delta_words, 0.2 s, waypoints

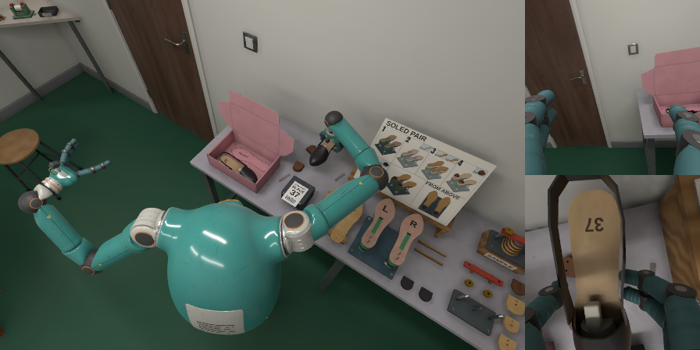R 317 1054 848, 19 96 21, 71 1 -70, 60, tips 0 -61 146, 12 15 143, -12 18 144. L -649 817 631, 46 7 89, 86 22 -46, 126, tips 0 75 145, 12 -74 147, -12 -74 147. Base. Camera 1213, -1 84 54, 100 2 0

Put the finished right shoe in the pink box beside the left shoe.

R left 1 up 1 close 15t500506501i500495498m500493497 L left 1 tipaway 0 B499522480
